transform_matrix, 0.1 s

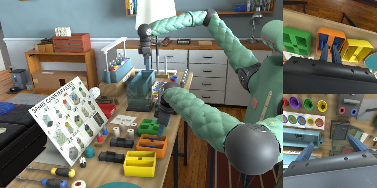R 640 -475 248, 0 0 -100, 0 100 0, 110. L 634 68 97, 24 -9 -97, 33 94 0, 13. Base. Camera 754 1066 717, -4 -92 -39, -100 7 -5
right matrix: -1.000 0.000 -0.001 0.640 0.000 1.000 0.002 -0.475 0.001 0.002 -1.000 0.248; gripper: 0.110
left matrix: -0.912 0.334 0.237 0.634 0.323 0.942 -0.087 0.068 -0.253 -0.003 -0.968 0.097; gripper: 0.013
base: 0.000 0.000 0.000

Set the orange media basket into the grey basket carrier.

right matrix: -1.000 0.000 -0.001 0.640 0.000 1.000 0.001 -0.476 0.001 0.001 -1.000 0.247
left matrix: -0.910 0.335 0.244 0.632 0.324 0.942 -0.086 0.070 -0.259 0.001 -0.966 0.092
